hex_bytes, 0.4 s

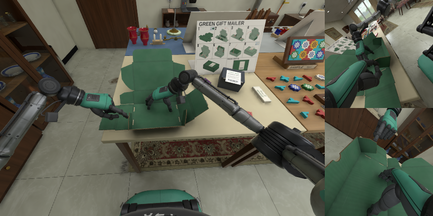R -10 466 379, -2 100 1, -99 -2 16, 96, tips 15 -8 124, 21 101 125, 4 105 125, -12 102 122, -28 101 104. L -211 425 293, 13 99 3, -97 13 -21, 0, tips 33 -78 95, 29 -111 121, 6 -40 64, -10 -37 59, -22 -37 54. Base. Head -3 43. Camera 1282, 1 77 63, 100 -1 0

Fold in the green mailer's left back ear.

80080080080080080001F8008008008008008008047E2803800800800800800800556A5D78286D7D66E9FFF800800800800800800800800800800800800800800800800800800800800
